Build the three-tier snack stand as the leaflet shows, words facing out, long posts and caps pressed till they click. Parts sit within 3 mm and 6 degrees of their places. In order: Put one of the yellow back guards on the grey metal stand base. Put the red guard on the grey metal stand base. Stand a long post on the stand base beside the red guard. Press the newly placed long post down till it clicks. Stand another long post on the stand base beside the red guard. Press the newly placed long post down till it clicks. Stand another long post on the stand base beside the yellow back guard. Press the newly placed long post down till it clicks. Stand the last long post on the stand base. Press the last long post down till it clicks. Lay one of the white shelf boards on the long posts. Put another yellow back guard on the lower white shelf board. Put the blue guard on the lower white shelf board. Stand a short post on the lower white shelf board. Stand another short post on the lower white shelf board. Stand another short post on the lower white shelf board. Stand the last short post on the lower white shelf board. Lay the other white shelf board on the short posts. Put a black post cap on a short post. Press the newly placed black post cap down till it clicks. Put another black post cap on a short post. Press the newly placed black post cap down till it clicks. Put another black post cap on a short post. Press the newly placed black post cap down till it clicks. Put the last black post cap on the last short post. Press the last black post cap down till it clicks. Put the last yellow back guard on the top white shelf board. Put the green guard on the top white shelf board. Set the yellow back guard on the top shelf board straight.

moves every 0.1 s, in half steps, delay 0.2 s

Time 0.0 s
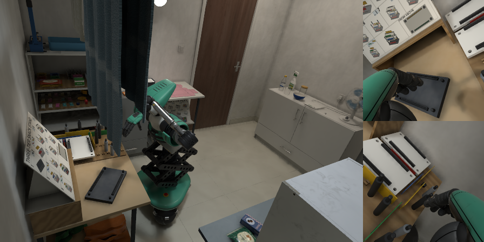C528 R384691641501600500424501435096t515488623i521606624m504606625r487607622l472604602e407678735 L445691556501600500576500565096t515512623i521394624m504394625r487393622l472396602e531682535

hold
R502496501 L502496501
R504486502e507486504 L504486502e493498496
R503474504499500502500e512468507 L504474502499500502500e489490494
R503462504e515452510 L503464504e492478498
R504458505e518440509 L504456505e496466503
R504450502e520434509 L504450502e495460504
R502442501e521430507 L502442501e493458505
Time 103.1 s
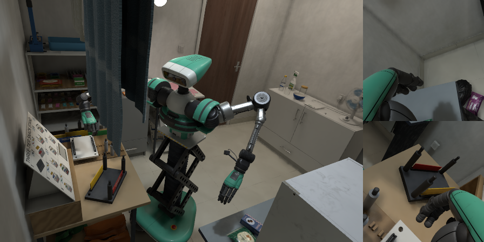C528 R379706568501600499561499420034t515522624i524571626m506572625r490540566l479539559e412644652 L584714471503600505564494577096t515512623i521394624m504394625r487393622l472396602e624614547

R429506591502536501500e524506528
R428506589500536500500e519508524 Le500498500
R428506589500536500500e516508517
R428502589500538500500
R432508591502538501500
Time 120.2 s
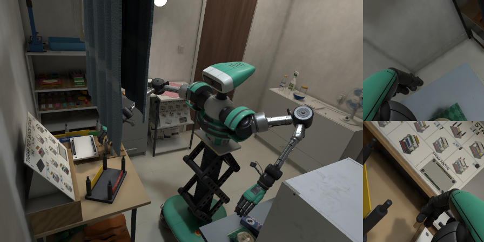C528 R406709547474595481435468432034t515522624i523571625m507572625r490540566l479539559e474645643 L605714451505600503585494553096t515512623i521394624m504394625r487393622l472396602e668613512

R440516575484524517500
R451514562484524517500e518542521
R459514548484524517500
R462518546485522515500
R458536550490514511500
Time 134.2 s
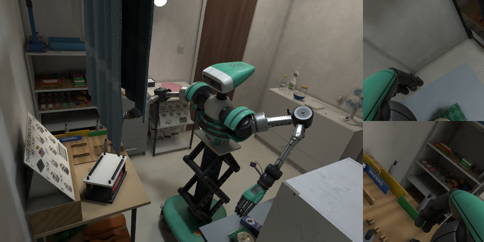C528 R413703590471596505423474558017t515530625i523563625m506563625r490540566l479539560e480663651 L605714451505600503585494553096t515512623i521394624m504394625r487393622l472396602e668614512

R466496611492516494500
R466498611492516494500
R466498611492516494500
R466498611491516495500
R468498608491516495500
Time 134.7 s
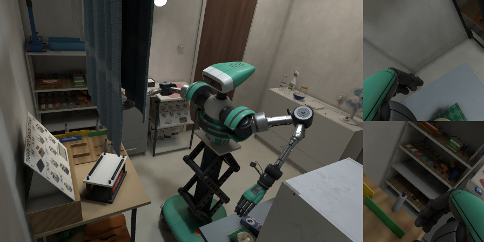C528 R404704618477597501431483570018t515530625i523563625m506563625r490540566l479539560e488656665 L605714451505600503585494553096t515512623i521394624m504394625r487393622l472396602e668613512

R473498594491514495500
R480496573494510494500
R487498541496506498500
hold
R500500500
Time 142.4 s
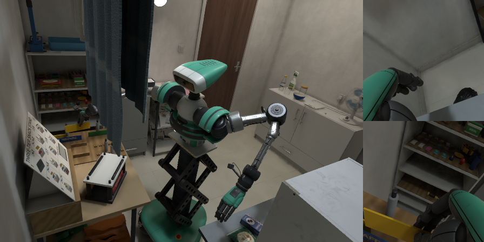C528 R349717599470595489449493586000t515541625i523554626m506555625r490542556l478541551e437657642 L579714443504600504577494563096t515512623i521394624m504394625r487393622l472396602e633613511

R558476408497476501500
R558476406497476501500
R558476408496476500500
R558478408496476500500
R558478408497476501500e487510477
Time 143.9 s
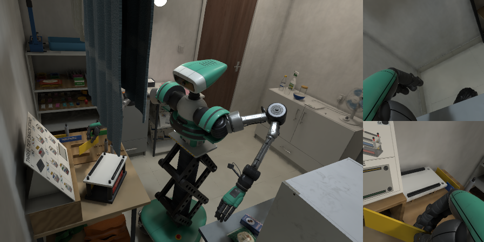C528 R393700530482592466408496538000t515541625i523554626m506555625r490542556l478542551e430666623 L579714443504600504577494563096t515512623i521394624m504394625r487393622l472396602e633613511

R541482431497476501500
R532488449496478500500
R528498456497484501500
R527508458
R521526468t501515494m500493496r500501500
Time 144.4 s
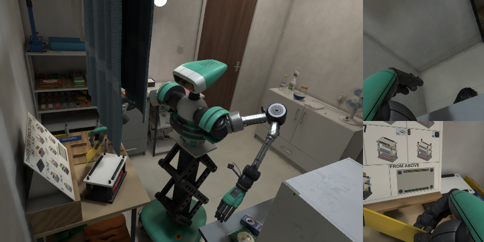C528 R406695510489591460402496517000t515541625i523554626m506555625r490542556l478542551e428669608 L579714443504600504577494563096t515512623i521394624m504394625r487393622l472396602e633613511

R511538483498500499500
R505530496
R499512502
hold
hold
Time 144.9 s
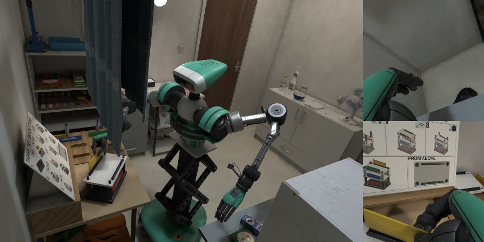C528 R410701504490591460401496515000t514541625i523554626m506555625r490543556l478542551e429673604 L579714443504600504577494563096t515512623i521394624m504394625r487393622l472396602e633613511

R499500502498500499500
R498502504496498500500
R498504504
hold
R500508500
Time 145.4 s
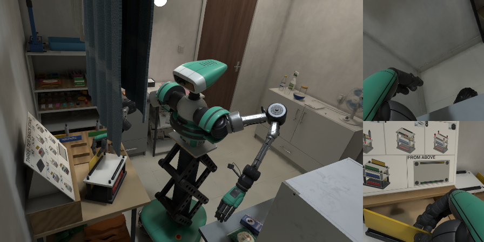C528 R410701505490590458401496515000t514541624i523554626m506555625r490543556l478542551e429673606 L579714443504600504577494563096t515512623i521394624m504394625r487393622l472396602e633613511

R500516500
R499518502
R500512504
R499508506
R500504504503500499500
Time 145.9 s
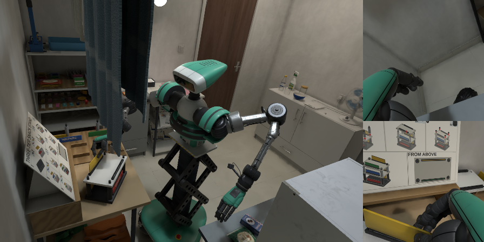C528 R410704505490590458401496515000t514541624i523554626m506555625r490543556l478542551e430674607 L579714443504600504577494563096t515512623i521394624m504394625r487393622l472396602e633613511

R500504500505500498500e497492492
R500504496507500499500
R500506496509500500500
R500506496509500500500
hold
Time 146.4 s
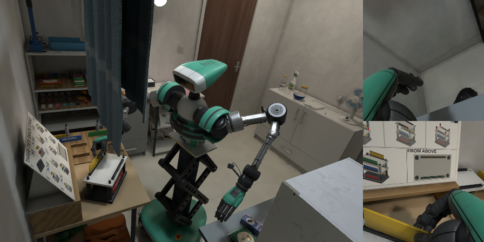C528 R410706505491592461401496514000t514541625i523554626m506555625r490543556l478542551e429673605 L579714443504600504577494563096t515512623i521394624m504394625r487393622l472396602e633613510

hold
R500500500
hold
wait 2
R500502500
hold
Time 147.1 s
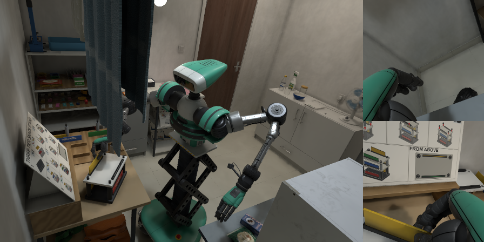C528 R410707505490593464401495514000t514541624i523554626m506554625r490543556l478542551e429673604 L579714443504600504577494563096t515512623i521394624m504394625r487393622l472396602e633613510

hold
Rt501507498i500496499m500497499
R500502500t499500500i500499500m500499500
Rt500499500i500501500m500501500
Rt500499500i499502500m500502500
Rt500499500i499503500m500503500
Rt500498500i500503500m500503500
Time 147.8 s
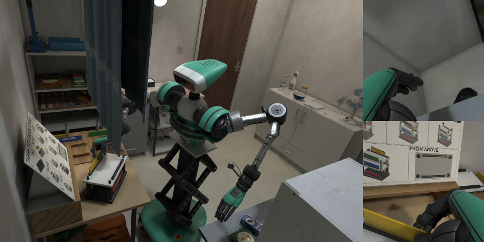C528 R410707505491593464401495514002t514539625i523555626m506556625r490543556l478542551e429673604 L579714443504600504577494563096t515512623i521394624m504394625r487393622l472396602e633613510

Rt500493500i500506500m500506500r500498503l500499501
Rm500504500r500499503l501498505
Rr500498506l500499504
Rt501498499r500500504
Ri501500499r500500504l500500502
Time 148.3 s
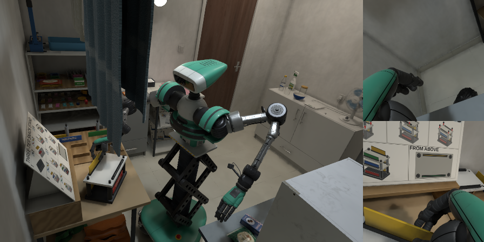C528 R410707505491593464401495514014t514532625i523562626m506562625r490541560l478540555e429673604 L579714443504600504577494563096t515512623i521394624m504394625r487393622l472396602e633613510

Rr500500502
R500492500r500500502l501500502
R500480500r500500502
R500472500l500500502
R500468500r500499501
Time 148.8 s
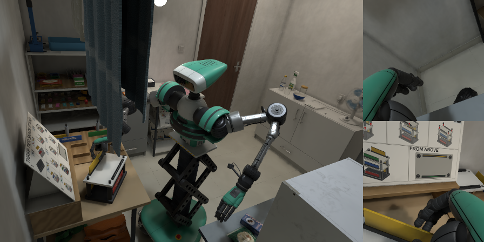C528 R410706505491593464401495514015t515532624i524562625m506562625r490541564l478540557e429673604 L579714443504600504577494563096t515512623i521394624m504394625r487393622l472396602e633613510

R497466505r500499501
R489462512l501499501
R481468524500504500500
R475486530498508499500
R471504537498512499500t500499500i500501500m500502500
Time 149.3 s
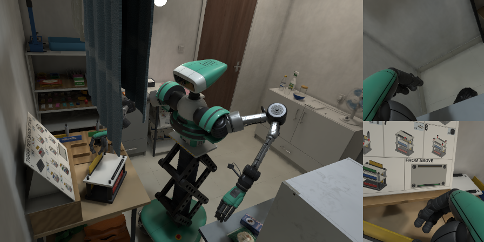C528 R408697506490593464401495515015t515532624i524562625m506562625r490540566l478539560e428671604 L579714443504600504577494563096t515512623i521394624m504394625r487393622l472396602e633613510

R463516544498516499500e501494537
R455522555496518498500e503492547
R444528568496520498500e507492556
R439532576496522498500e509492559
R436530579496522500500
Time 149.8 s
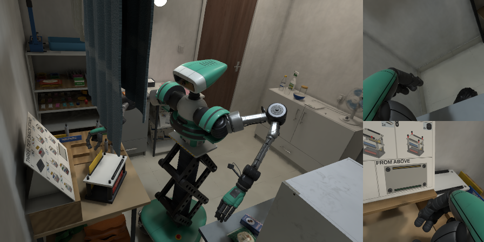C528 R397701520486592464404497529018t515531624i524563625m506564625r490540566l479539560e429669615 L579714443504600504577494563096t515512623i521394624m504394625r487393622l472396602e633613510

R436534582496522498500
R436532579496524498500
R436532579496524500500
R436532579496522500500
R435532581496522500500
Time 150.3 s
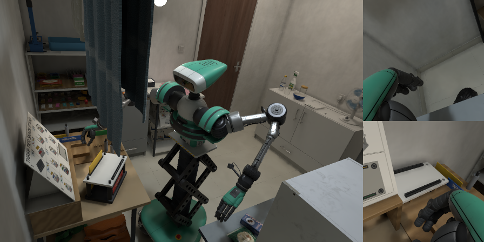C528 R382709538481591463411500546018t515531624i524563625m506564625r490540566l479539560e431667627 L579714443504600504577494563096t515512623i521394624m504394625r487393622l472396602e633613511

R436532579496522498500e508484527
R436532579496524498500
R436532579496524498500
R437534580497522501500
R437532580497522501500
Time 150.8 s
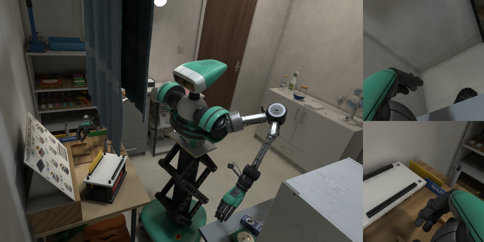C528 R365717558475590465422503563018t515531624i524563625m506564625r490540566l479539560e434663635 L579714443504600504577494563096t515512623i521394624m504394625r487393622l472396602e633613511

R437532580496522498500
R436530579496524498500
R436532579496524500500
R437534577496522500500e494506486
R442530571496520500500
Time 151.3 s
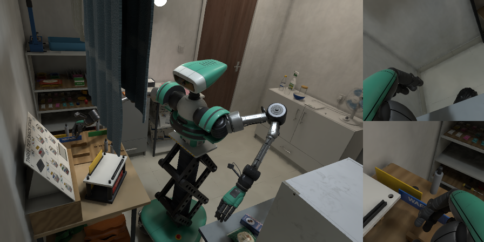C528 R346727580469589467438507578018t515531624i524563625m506564625r490540566l479539560e435665636 L579714443504600504577494563096t515512623i521394624m504394625r487393622l472396602e633613511

R449524561498518499500
R464518542498514499500
R483508520
hold
hold
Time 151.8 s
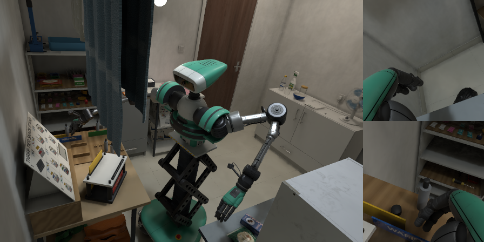C528 R335733593466589469449510585018t515531624i524563625m506564625r490540566l479539560e434667632 L579714443504600504577494563096t515512623i521394624m504394625r487393622l472396602e633613510

hold
R501520498502500501500
R499540497t500502500i500499500m500498500
R499550497t500504500i500496500m500496500
R499540497m500496500
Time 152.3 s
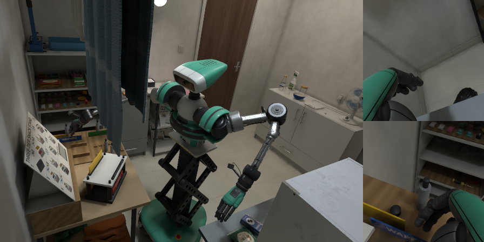C528 R335735593465589470449509585018t515531624i524563625m506564625r490540566l479539560e434667632 L579714443504600504577494563096t515512623i521394624m504394625r487393622l472396602e633613510

R502524501t500503500i500496500m500495500
R502508501t500503500i500496500m500495500
Rt500503500i500496500m500495500
Rt500503500i500496500m500495500
Rt500503500i500496500m500495500
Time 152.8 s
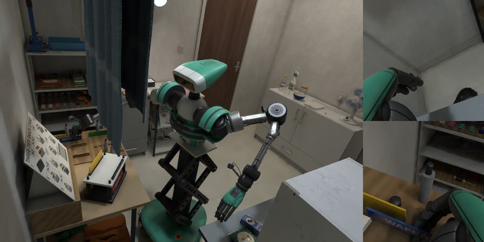C528 R335742593465589470449509585006t515536624i524557625m506556625r490540566l479539560e434671629 L579714443504600504577494563096t515512623i521394624m504394625r487393622l472396602e633613510

R500496500t500504500i500496500
R500480500t500502499i499500500m500499499
R500460500t501508497i498498499m499497498r500500498l500501498
R500440500t501513495i498495498m499495497r500500497l501500497
R500436500i499494497m499494497r500500497l501500497
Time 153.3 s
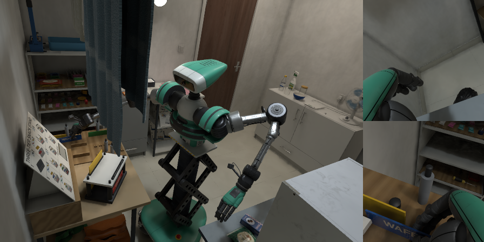C528 R335740593465589470449508586001t515538624i524554626m507553625r490540566l479539560e434670629 L579714443504600504577494563096t515512623i521394624m504394625r487393622l472396602e633613510

R500456500t501512496i499493497r500500497l501500497
Rm500493497r500500497
Rr500500497l500500498
R498500499r500500497l500500498
R502498496500498500500
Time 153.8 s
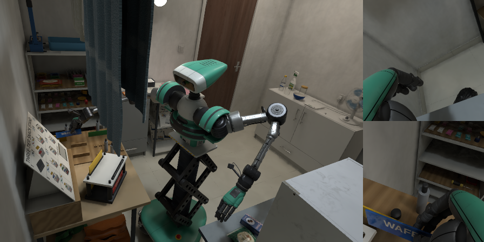C528 R335730593465589470449508585000t515539624i524553625m506552625r490540561l479539555e434666633 L579714443504600504577494563096t515512623i521394624m504394625r487393622l472396602e633613510

R517486484500494500500r500501497l500501498
R536474470501490503500
R554460454501486503500e507472533
R565454442501484503500r500501499l500501499e508470531
R570448435501484503500e508472527
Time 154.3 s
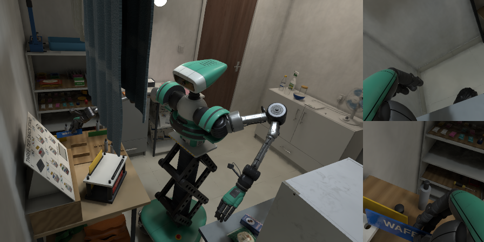C528 R340726589465589469445508583000t515539624i524553625m507552625r490541557l479540552e435665636 L579714443504600504577494563096t515512623i521394624m504394625r487393622l472396602e633613510

R574448433501484503500
R574450433501484503500r499501499l500501499
R574450433501482503500
R574452433501482503500
R575454431501482503500
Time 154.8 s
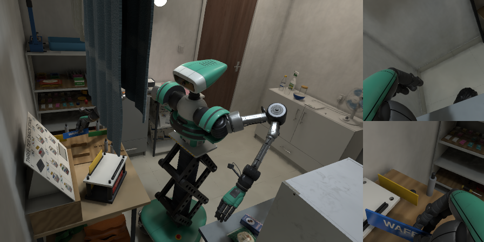C528 R358713573467588465433505574000t515539624i524553625m507552625r490542556l478542551e437658642 L579714443504600504577494563096t515512623i521394624m504394625r487393622l472396602e633613511

R576456429501482503500
R578456430501482503500
R578458430501480503500
R578462430501480503500e486508475
R576466429501478503500
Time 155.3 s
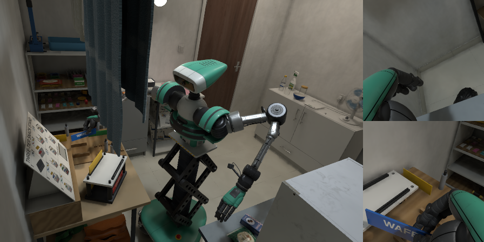C528 R380701554471587461421501562000t515539624i524553625m507552625r490542556l478542551e436659640 L579714443504600504577494563096t515512623i521394624m504394625r487393622l472396602e633613510

R579468428501478503500
R579472428501478503500
R579474428500476504500
R581482428500474504500
R581484428500474504500e485522442
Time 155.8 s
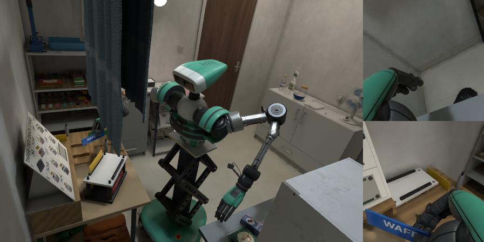C528 R400693536476587456411498545000t515539624i524553625m507552625r490542556l478542551e432664630 L579714443504600504577494563096t515512623i521394624m504394625r487393622l472396602e633613511

R581490428500476504500e486522436
R581494428500476504500e491524432
R579498427498476504500e494524431
R578498430497474505500
R572504436499474506500
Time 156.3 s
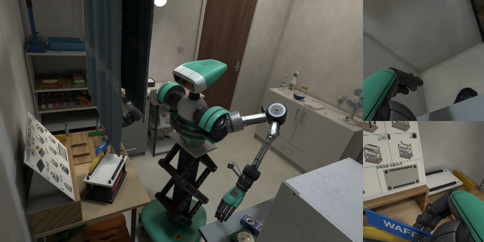C528 R420690519481586452404494527000t515539624i524553625m507552625r490542556l478542551e429669617 L579714443504600504577494563096t515512623i521394624m504394625r487393622l472396602e633613511

R565512442500476504500
R557534448499486502500
R547556457e513528457
R531566476e512524477
R512558490
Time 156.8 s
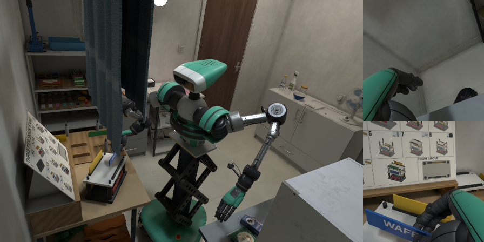C528 R437695504487585449401491510000t515539624i524553625m507552625r490542556l478542551e430675602 L579714443504600504577494563096t515512623i521394624m504394625r487393622l472396602e633613511

R502536501500498500500
R499512502
hold
Rt500512496i499495498m499493496r500501500
hold
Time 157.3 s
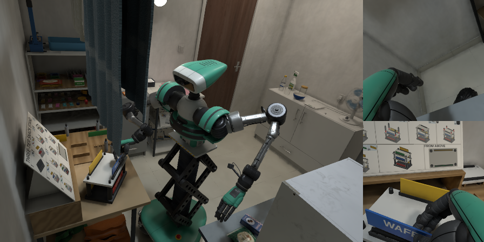C528 R440704502487585448401491509000t515539624i524553625m507552625r490542556l478542551e432679600 L579714443504600504577494563096t515512623i521394624m504394625r487393622l472396602e633613511

hold
R500502500
R499504502499500502500
R499512502
R499518502
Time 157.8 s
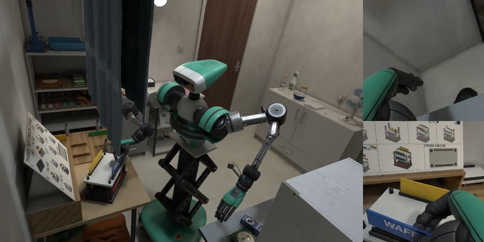C528 R440705502487585448401491509000t515539624i524553625m506552625r490543556l478542551e432679600 L579714443504600504577494563096t515512623i521394624m504394625r487393622l472396602e633613511

R501518503
R501514503
R500510504
R500506504503500499500
R501504503505500498500
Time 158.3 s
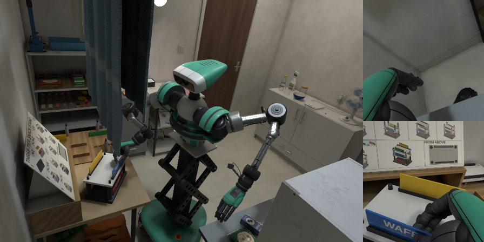C528 R440708502487584448401490509000t515539624i524553625m506552625r490543556l478542551e433680601 L579714443504600504577494563096t515512623i521394624m504394625r487393622l472396602e633613511

R501504498507500499500
R500506496509500500500
R500506496510500498500
R499504497
hold
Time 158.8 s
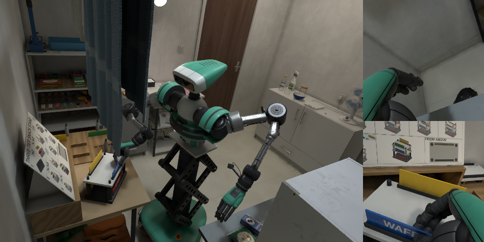C528 R440710502487588454401490508000t515539624i524553625m506552625r490543556l478542551e433681599 L579714443504600504577494563096t515512623i521394624m504394625r487393622l472396602e633613511

hold
Rt500506498i499497499m500496498
Rt499500500i500499500m500499500
Rt500499500i500501500m500501500
Rt500499500i500502500m500502500
Rt500498500i500503500m500503500
Rt500498500i500503500m500503500
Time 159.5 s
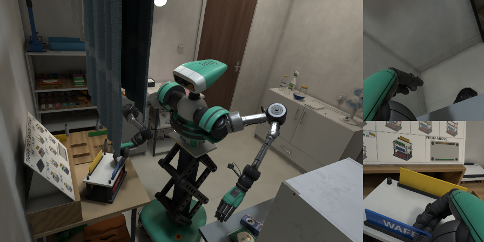C528 R440710502488588454401490508001t515538624i524554625m506553625r490543556l478542551e433681599 L579714443504600504577494563096t515512623i521394624m504394625r487393622l472396602e633613511

Rt500495500i500505500m500507500r500500503l500498503
Ri500505500r500499504
Rr500497505l501498506
Rr500498505l501500504
R500492500r500500504l501500502
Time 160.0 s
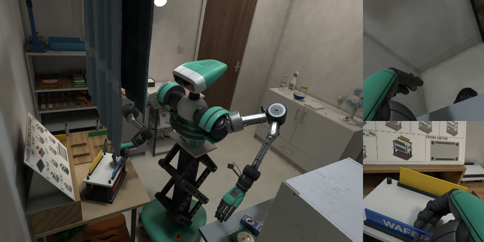C528 R440711502488588454401491508012t515533624i524560625m506560625r490542559l478540553e433681599 L579714443504600504577494563096t515512623i521394624m504394625r487393622l472396602e633613511

R500480500r500501503l500500502
R500472500r500500502
R500468500r500500502l500500502e493486492
R497458501r500499501e490482493
R492444507e488478498
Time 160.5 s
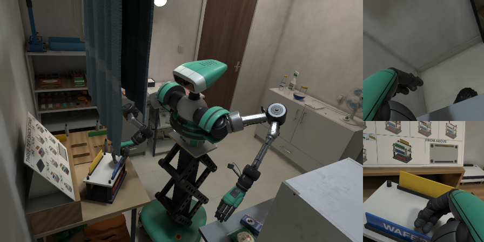C528 R439707502488588454401491508014t515532624i524562625m506561625r490541565l478540558e432679598 L579714443504600504577494563096t515512623i521394624m504394625r487393622l472396602e633613511

R481442515l501499501e487476511
R469452524e488474527
R463468528504492500500
R465484527509478500500
R470494523512468499500t500494500i500506500m500506500
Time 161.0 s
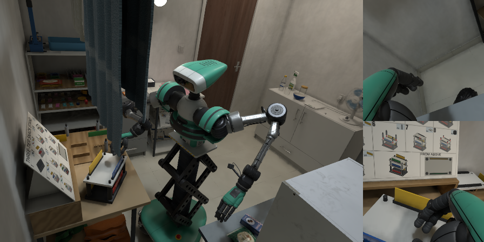C528 R436695505488588454401490508014t515532624i524562625m506561625r490540566l479539560e430674600 L579714443504600504577494563096t515512623i521394624m504394625r487393622l472396602e633613511

R470500523513464500500t500490500i500510500m500510500
R466504525513464500500t500491500m500509500
R460506529513464500500
R458510537513464500500
R456510545513464500500
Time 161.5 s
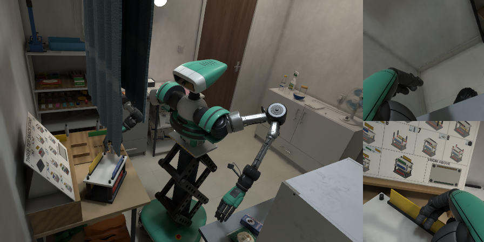C528 R428694512498592462402490481031t515524624i524570625m506570625r490540566l479539560e428667616 L579714443504600504577494563096t515512623i521394624m504394625r487393622l472396602e633613510

R459512551513464500500
R462512555513464500500
R468514560514464503500
R475512564513464505500
R481512569511464508500
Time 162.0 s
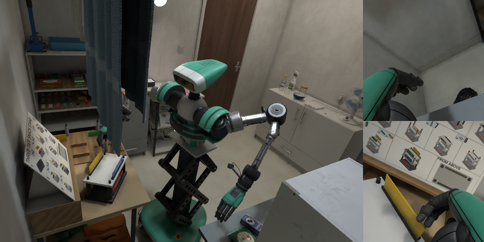C528 R418697523508596475413494450035t515522624i524572625m506572625r490540566l479539560e432658634 L579714443504600504577494563096t515512623i521394624m504394625r487393622l472396602e633613511

R486512574511464508500
R490514579511464508500
R496512580511464508500
R499512574511464508500
R500512564511464508500
